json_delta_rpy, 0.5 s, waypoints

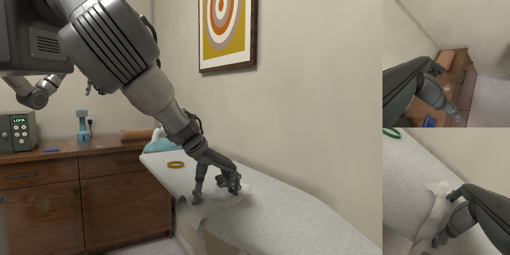R 210 -603 896, 2 -1 -100, 77 -64 2, 114, tips 18 -12 147, 28 124 149, 7 124 149, -12 48 79, -25 47 71. L 729 265 1195, 0 0 -100, -100 0 0, 114, tips 18 13 147, 25 -124 148, 5 -124 149, -15 -125 145, -33 -123 122. Camera -483 -795 1205, 92 35 -15, 35 -93 -1

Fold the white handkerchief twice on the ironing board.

{"right": {"position": {"x": -1.5, "y": -1.1, "z": 19.6}, "rotation": {"roll": -0.1, "pitch": 0.0, "yaw": 0.0}, "thumb": {"thumb_x": -1.4, "thumb_y": 0.8, "thumb_z": -0.3}, "index": {"index_x": 0.3, "index_y": 0.7, "index_z": -0.1}, "middle": {"middle_x": 0.0, "middle_y": 1.0, "middle_z": 0.0}, "ring": {"ring_x": -0.1, "ring_y": 0.1, "ring_z": 0.0}, "little": {"little_x": 0.0, "little_y": 0.1, "little_z": -0.8}}, "left": {"position": {"x": 0.1, "y": -0.3, "z": 0.0}, "rotation": {"roll": 0.0, "pitch": -0.1, "yaw": 0.0}}}
